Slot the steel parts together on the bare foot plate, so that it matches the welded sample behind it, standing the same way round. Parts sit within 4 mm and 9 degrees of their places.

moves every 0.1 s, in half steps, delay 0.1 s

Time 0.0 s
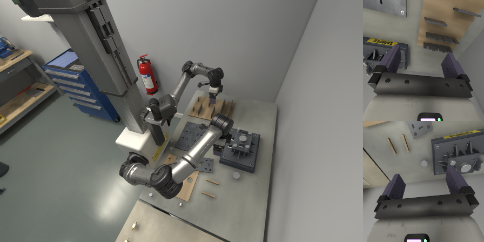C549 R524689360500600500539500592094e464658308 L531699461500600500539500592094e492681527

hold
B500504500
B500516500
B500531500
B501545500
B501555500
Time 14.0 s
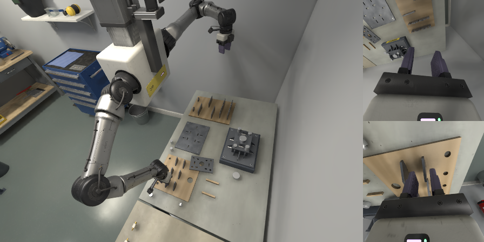C549 R443743338500600500408500540021e400641298 L548641494500600500580500560032e515596568

L502608486500536500500e520528489
L502608486500534500500e522528487
L502608486500534500500
L502608486498534500500
L502608486498536500500e530528478
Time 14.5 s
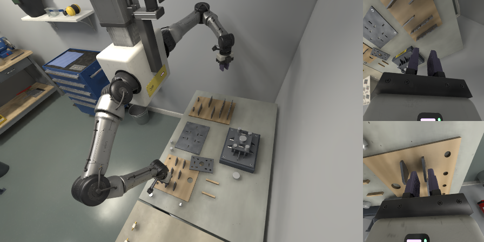C549 R443743338500600500408500540022e400641298 L548670490500600500595500531023e521603564

L502608486500536500500
L503610484500534498500
L503608484500534498500e534542465
L502608486500534500500
L502608486498534500500
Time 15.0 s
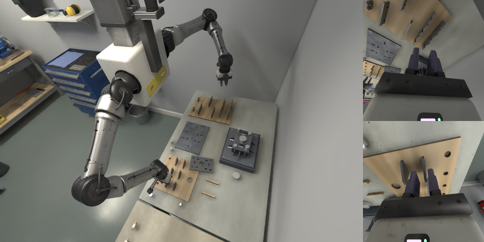C549 R443743338500600500408500540022e399641298 L549699486499600501600501499023e531613555

L502608486498534498500
L502610486500536498500e528556454
L502608486500534500500e524560453
L502600486500530500500
L502588490500526500500
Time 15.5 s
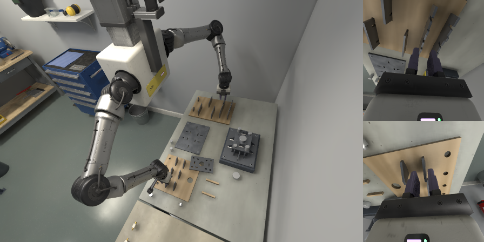C549 R443743338500600500408500540022e399641298 L549728482500600500595500468023e538627542

L501562494500516500500
L500540498500508498500
L500518500
hold
hold
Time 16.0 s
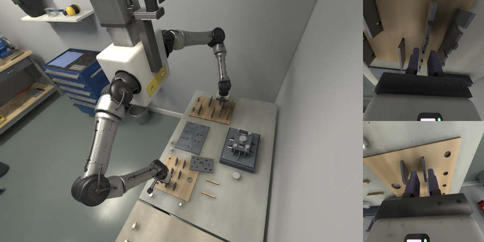C549 R443743338500600500408500540022e399641298 L549737482500600500592500461023e540633538

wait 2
L502512498498500500500
L502526498498502500500
L500536498
L500540498
L500532500
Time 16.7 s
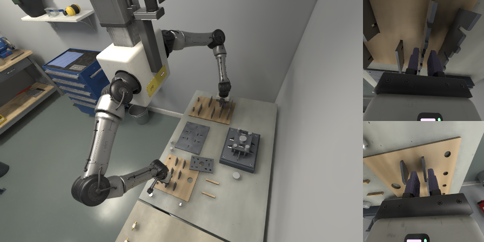C549 R443743338500600500408500540022e399641298 L550743481500600500592500460023e540637535

L500520500
L500508500
hold
L500500500
hold
L500500500500500500478
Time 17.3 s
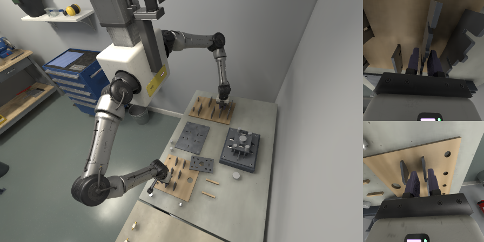C549 R443743338500600500408500540022e399641298 L550747481500600500592499460023e540639534

hold
hold
hold
hold
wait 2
L502500500
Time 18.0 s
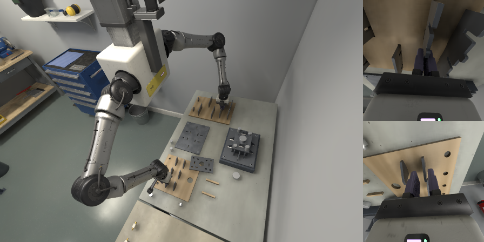C549 R443743338500600500408500540022e399641298 L549747481500600500592500460006e540638534

L502498500
L502482500
L500460500e502472514
L500428498e502452525
L493406493
L466420474
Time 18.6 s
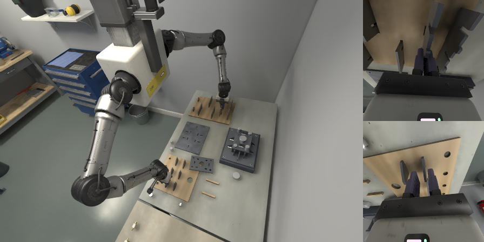C549 R443743338500600500408500540022e399641298 L549737481501600499592499460006e540630538

L437450452
L419482435
L416498430
L413508434
L411508433e514544435
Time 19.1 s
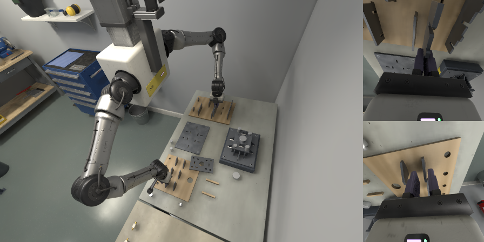C549 R443743338500600500408500540022e400641298 L531728467501600500592499460006e542636531

L412508431
L414506430500500502500
L414506432
L412506431
L412508431e489558413
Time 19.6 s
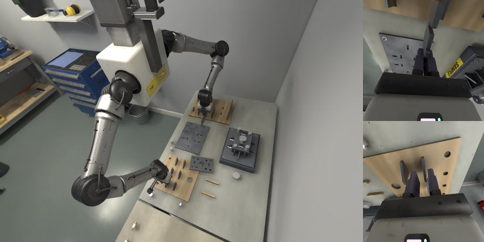C549 R443743338500600500408500540022e400641298 L508731449500600500592500460006e543650511

L412508431e484556410
L413508434e476556409
L417510434e469554414
L430526444e463550427
L446540459e462544445
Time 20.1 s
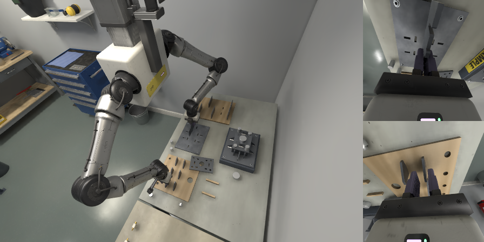C549 R443743338500600500408500540022e400641298 L486734431500600500592500460006e536665488

L469542479e472532471
L489532492e485518490
hold
L502502500
hold
